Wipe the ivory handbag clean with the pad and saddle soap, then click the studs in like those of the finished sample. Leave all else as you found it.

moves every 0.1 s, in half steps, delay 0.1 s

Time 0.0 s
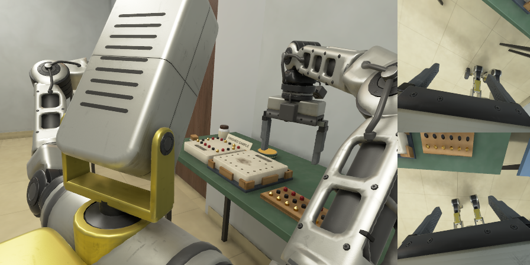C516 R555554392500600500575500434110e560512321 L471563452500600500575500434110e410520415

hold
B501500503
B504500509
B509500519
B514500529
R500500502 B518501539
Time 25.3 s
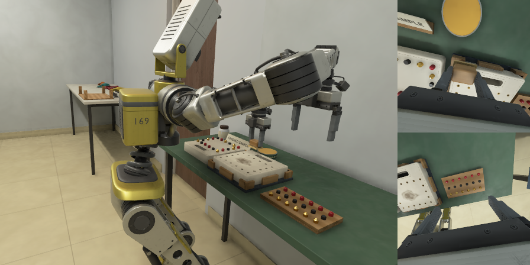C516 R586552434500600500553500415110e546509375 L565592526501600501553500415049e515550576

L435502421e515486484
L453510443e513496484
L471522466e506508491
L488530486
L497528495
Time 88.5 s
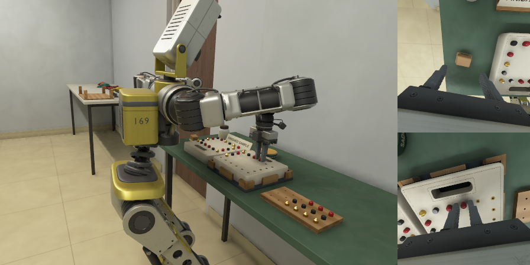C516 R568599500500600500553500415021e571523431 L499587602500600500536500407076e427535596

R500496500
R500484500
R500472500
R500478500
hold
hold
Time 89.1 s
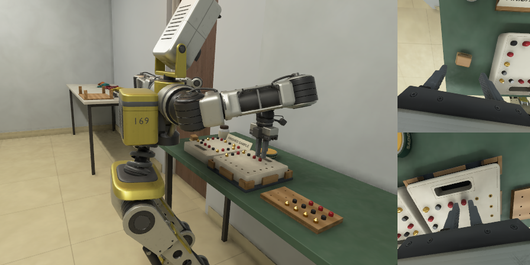C516 R568595500500600500553500415021e571521431 L499587602500600500536500407076e427535596

R500502500500500500479
hold
R500500500
hold
R500502500
R500512500
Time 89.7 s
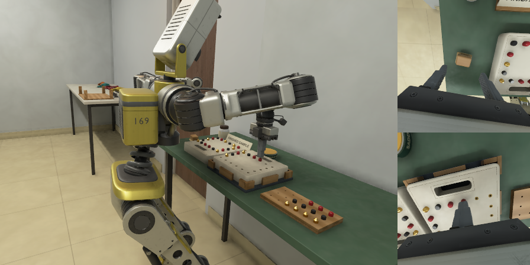C516 R568595500500600500553500415000e571521431 L499587602500600500536500407076e427535596

R500524500
R500530500
R500534500
R500534498
hold
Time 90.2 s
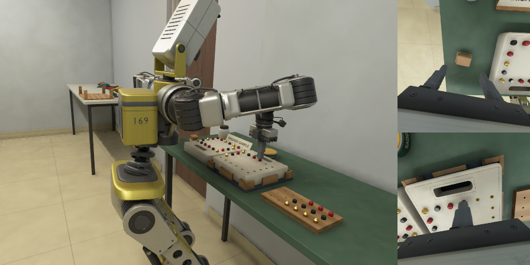C516 R568597501500600501553500415000e571522431 L498586602500600500536500407076e427535596

R500534498
hold
R500530498
R500508498
R503484496500500502523
R504474487e497480483
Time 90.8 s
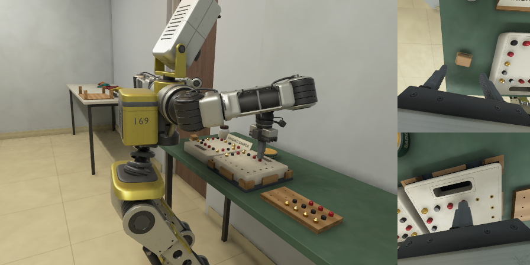C516 R568596500499600500553500415000e571522431 L499587602500600500536500407076e427535596

R507472473
R511484451
R516492432
R521496414
R523498407
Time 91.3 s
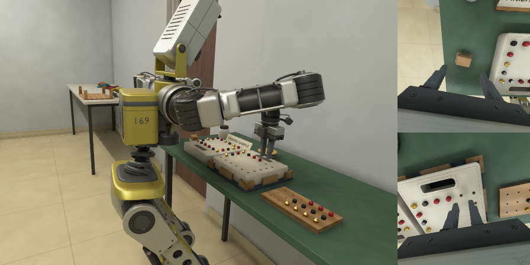C516 R572592486499600501553501415023e570519415 L499587602500600500536500407076e427535596

R523500403e479500411
R523502403
R523502403
R523500403
R523500403
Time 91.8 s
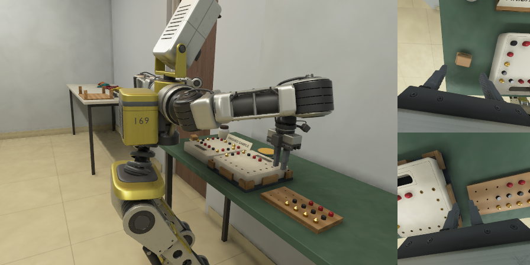C516 R578592460499600501553501415023e563521391 L499587602500600500536500407076e427535596

R521502406
R519508416
R517518428e465514455
R513536448
R510548467
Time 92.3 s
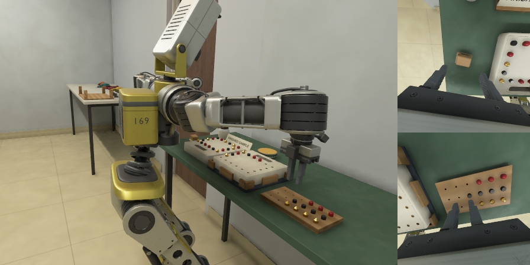C516 R583595440500600501553501415023e553526375 L499587602500600500536500407076e427535596

R503554482
R501552494
R500544500
R500534502
R500520500
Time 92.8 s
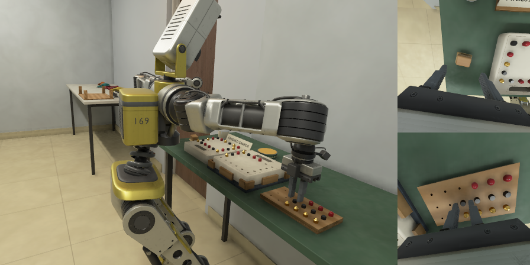C516 R583608437499600500553501415023e554530375 L499587602500600500536500407076e427535596

hold
hold
hold
R500498502500500500477
hold
hold
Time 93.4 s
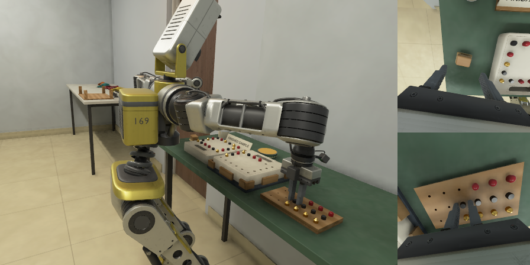C516 R583609438499600500553500415012e554531376 L499587602500600500536500407076e427535596

hold
R500496500
R500486500
R500468500
R500450500
R499442508
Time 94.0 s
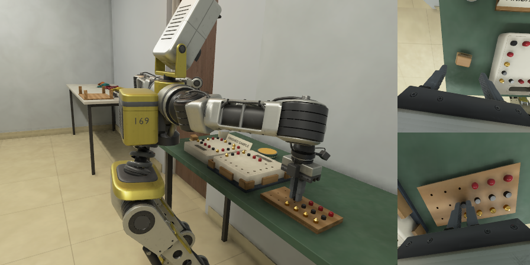C516 R583604437500600500553500415012e553529375 L499587602500600500536500407076e427535596

R497444520
R493454541e518472526
R489468563e532468546
R486482581
R481492594
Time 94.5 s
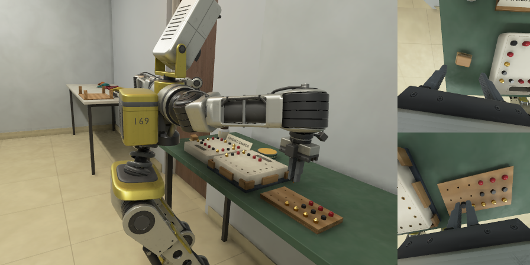C516 R581592448500600500553500415012e558523383 L499587602500600500536500407076e427535596

R480500600
R480500602
R480500602e534484593
R480500602
R483500595
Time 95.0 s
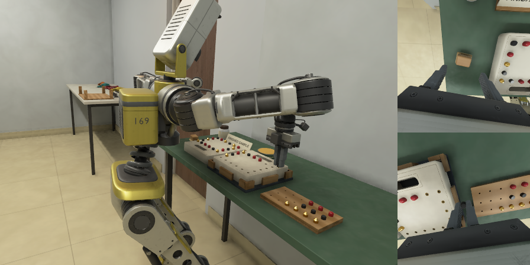C516 R576591474499600500553500415012e569519408 L499587602500600500536500407076e427535596

R486500581
R487502563
R490506545
R495512528
R498522514
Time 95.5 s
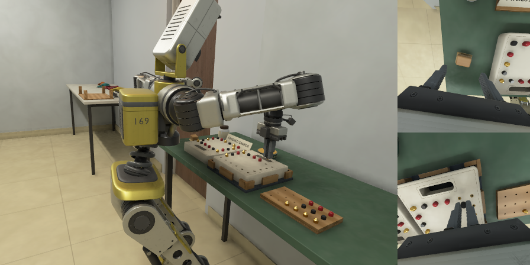C516 R573592492499600500553500415012e571520422 L499587602500600500536500407076e427535596

R499524506
R502520502
R502514500
R500510498
R498508500
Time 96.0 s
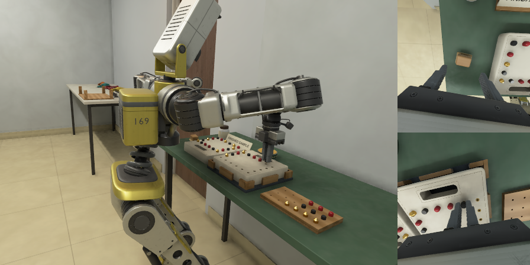C516 R573597493499600500553500415012e572522424 L499587602500600500536500407076e427535596

R500508500
R500508500
hold
hold
R500502500500500500510
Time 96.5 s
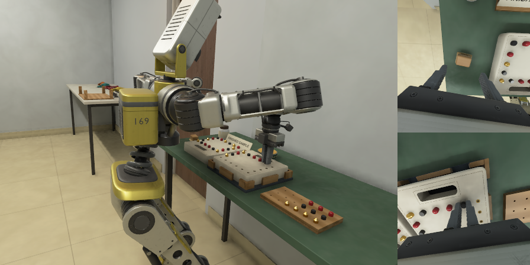C516 R572599493499600500553500415012e572523424 L499587602500600500536500407076e427535596

R500502500500500500509
hold
hold
R500496500
R500486500e498486502
R500478500
